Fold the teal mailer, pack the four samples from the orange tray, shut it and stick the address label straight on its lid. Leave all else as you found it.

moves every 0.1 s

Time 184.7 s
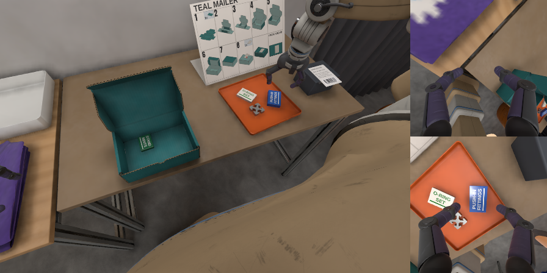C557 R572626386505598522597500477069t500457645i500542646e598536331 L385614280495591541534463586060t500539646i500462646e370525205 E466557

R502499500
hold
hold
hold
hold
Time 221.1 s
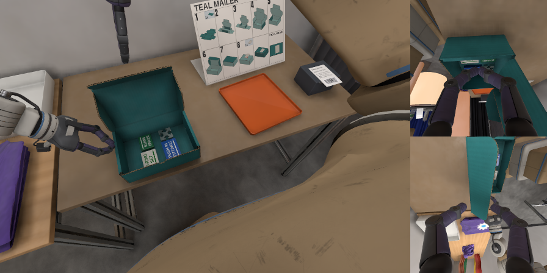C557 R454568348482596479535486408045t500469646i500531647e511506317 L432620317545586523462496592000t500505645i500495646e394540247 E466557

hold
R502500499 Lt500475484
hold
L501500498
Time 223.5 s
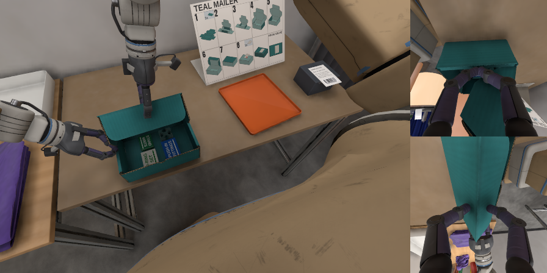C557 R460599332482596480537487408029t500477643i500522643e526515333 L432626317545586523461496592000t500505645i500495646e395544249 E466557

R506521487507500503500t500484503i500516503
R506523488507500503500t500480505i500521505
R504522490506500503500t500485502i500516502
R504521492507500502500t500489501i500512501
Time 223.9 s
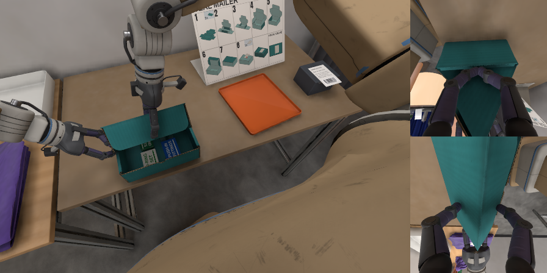C557 R462610327478597490537499407071t500456647i500544647e529519336 L432626317545586523461496592000t500505645i500495646e395544249 E466557

R504520493507500503500t500492500i500508500
R503518494506500503500t500508499i500489499
R503516496506500502500t500512499i500484499
R502513497505500502500i500483499
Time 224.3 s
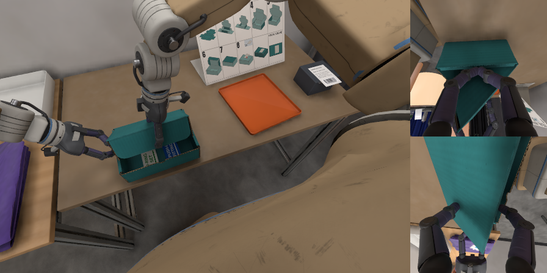C557 R463616325475597498537508407073t500455646i500546647e528523337 L432626317545586523461496592000t500505645i500495646e395544249 E466557

R501508498t500509499
hold
R501501500
hold
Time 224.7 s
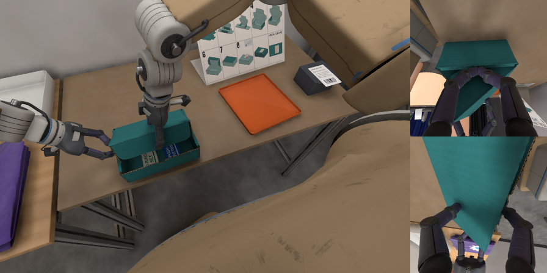C557 R463618325473596501537511408066t500459646i500542647e528524337 L432626317545586523461496592000t500505645i500495646e395544249 E466557

R501502499500500499500t500503500i500494499
R502505498502500500500t500501500i500499500
R502508497504500501500t500498500i500501500
R502509497504500501500t500497500i500503500
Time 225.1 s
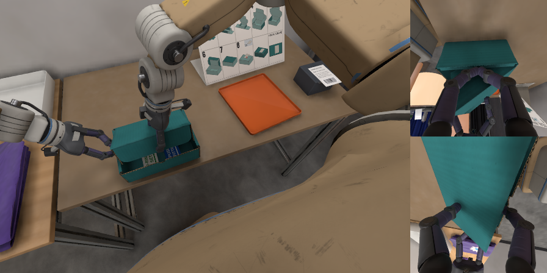C557 R463620324472596505537516408072t500458645i500546647e527525337 L432626317545586523461496592000t500505645i500495646e395544249 E466557

R502510497504500501500t500498500i500499500
R501509498503500501500t500497500i500499500
R501508499502500501500t500495500i500500501
Rt500495501i500499500
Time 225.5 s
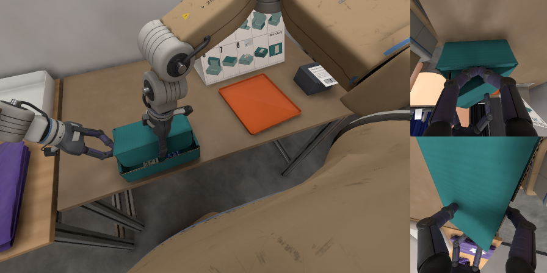C557 R463623323470595509536520409082t500452645i500551647e526527337 L432626317545586523461496592000t500505645i500495646e395544249 E466557

hold
R500500500500500500500t500503501i500497500
Rt500510500i500491500
hold
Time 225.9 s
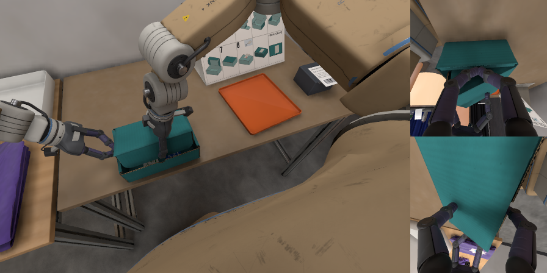C557 R463623323470595510536521409083t500452646i500552646e526527337 L432626317545586523461496592000t500505645i500495646e395544249 E466557

R501499499i500490501
R503499494497500498500
R505498490494500497500t500505500i500495500
R505497488492500497500t500501500i500501500
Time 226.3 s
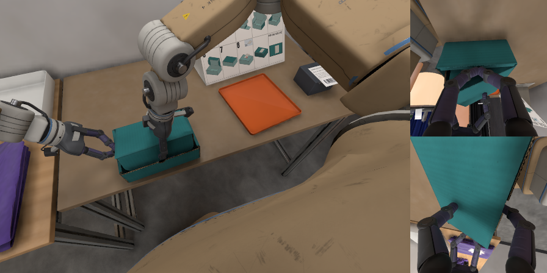C557 R465623321472596505537516408080t500452646i500549647e526527337 L432626317545586523461496592000t500505645i500495646e395544249 E466557

R506498487492500497500t500505500i500491499
R506501486491500496500
R506503486489500495500t500510501i500489500
R505505487488500495500t500512500i500490500
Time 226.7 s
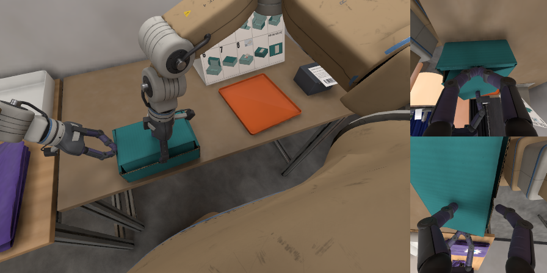C557 R467623316477597493537503407069t500453646i500539646e527528337 L432626317545586523461496592000t500505645i500495646e395544249 E466557

R499498503504500502500t500513499i500490499 L501499499500500500500
Rt500512499i500490499
Rt500507499i500492498
Rt500505500i500493499
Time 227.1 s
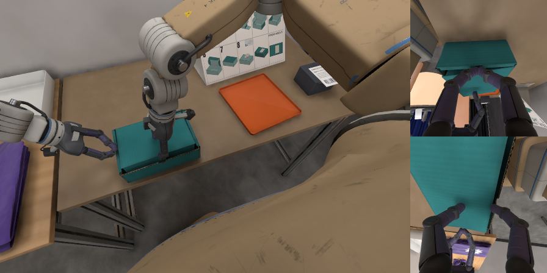C557 R466623317474597499537508407045t500467645i500529645e527528337 L432626317545586523461496592000t500505645i500495646e395544248 E466557

R501498499t500509499i500491498
Rt500489501i500516502
Ri500521502
hold
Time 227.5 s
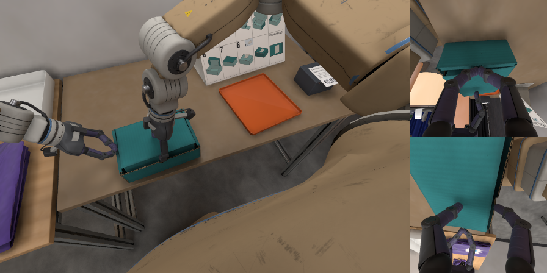C557 R466623317474597499537508407060t500461646i500538647e528528337 L432626317545586523461496592000t500505645i500495646e395544248 E466557

Ri500507500
Ri500499499
R502503494493500497500 L501501498
R505509487482500493500i500498500 L502505498500500501500
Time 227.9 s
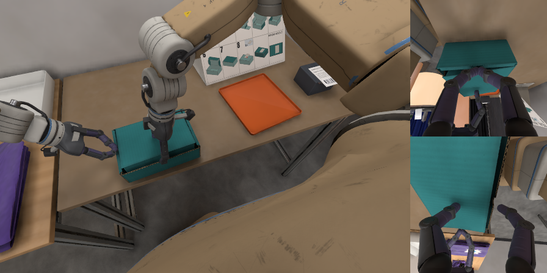C557 R467624315477597492537500407071t500456646i500544646e528528337 L432626317545586524461495592000t500505645i500495646e395544248 E466557

R505509487481500493500 L502506498
R503504493
hold
hold
R501494499 L501499497
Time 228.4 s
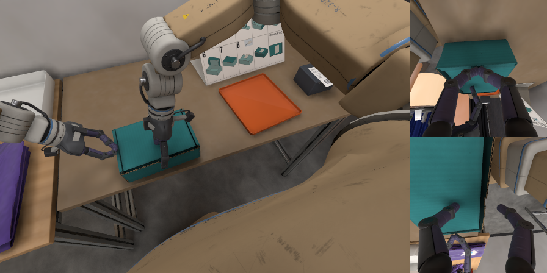C557 R467626313482596479536487408072t500455646i500544647e528532338 L432626317545586524461495592000t500505645i500495646e395544248 E466557

R501487499t500502501 L500491497
R500479499t500501500 L496483495
R501475498 L491478491
R501472498 L486479488
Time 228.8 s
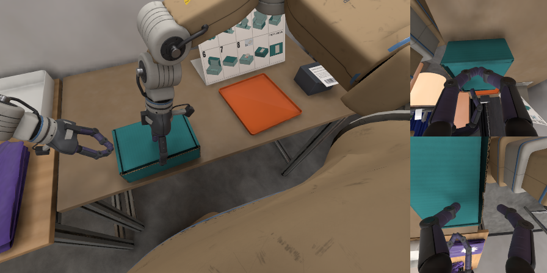C557 R468618312482596479536487408070t500457646i500544647e529528337 L430621315544586523461495592000t500505645i500495646e392540245 E466557

R501472499 L484482487
R500481499 L484485487
R500493499 L487488489
L492492493
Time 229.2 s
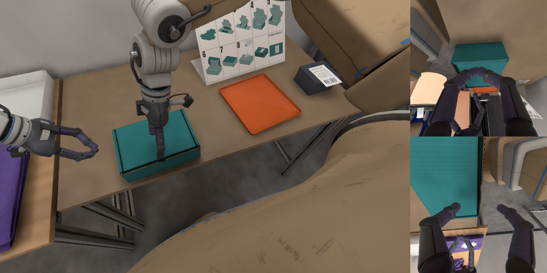C557 R468611312482596479536487408070t500457646i500544647e531523337 L424615311545586524461495592000t500505645i500495646e387536240 E466557

hold
hold
hold
hold
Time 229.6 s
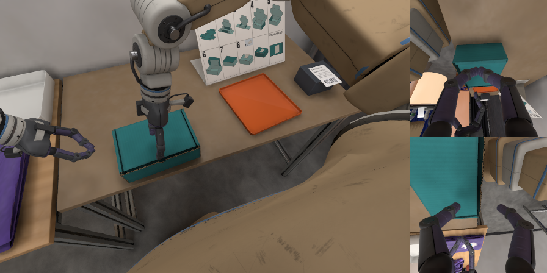C557 R468611312482596479536487408070t500457646i500544647e531523337 L423614310545586523461495592000t500505645i500495646e386536240 E466557

hold
R502499500
R502499501 L502499499
hold
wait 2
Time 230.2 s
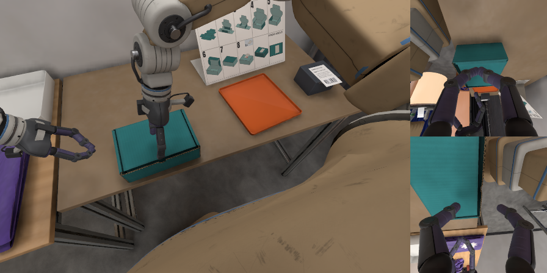C557 R468611313482596479536487408070t500457646i500544647e531523337 L423614310545586523461495592000t500505645i500495646e386536240 E466557

B499497497
B495489487
B488478474
R505499500 B482466462
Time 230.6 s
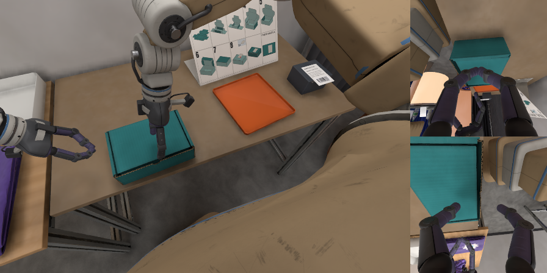C557 R469611313482596479536487408070t500457646i500544647e534523338 L424615310545586523461496592000t500505645i500495646e389536240 E466557

B477457452
B474452445
B473449442
B474450443
